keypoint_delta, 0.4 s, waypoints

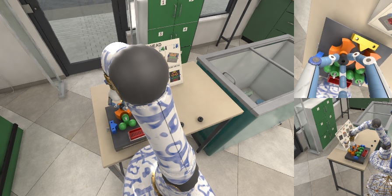R -133 576 414, 0 100 0, 97 0 26, 21, tips 0 -19 145, 17 9 145, -16 9 145. Base. Head -21 51. Camera 693, 0 78 63, 100 0 0

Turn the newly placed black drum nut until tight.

R500499500521500521479500480t500503499i495498498m504498498
